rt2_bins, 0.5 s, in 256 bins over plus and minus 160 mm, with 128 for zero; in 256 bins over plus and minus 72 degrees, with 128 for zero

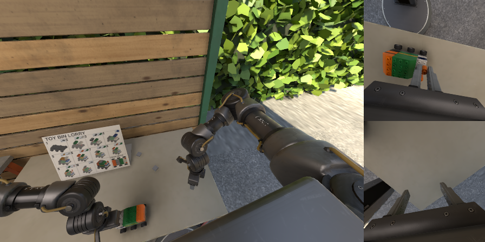R 339 -169 151, 0 0 -100, 82 -58 0, 78. L 287 232 126, 0 0 -100, 11 99 0, 14. Base. Camera 128 -27 816, 68 -24 -70, -33 -94 0

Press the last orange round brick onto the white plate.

0 128 128 128 128 128 128 75 127 128 117 128 128 128 238 128 128 128
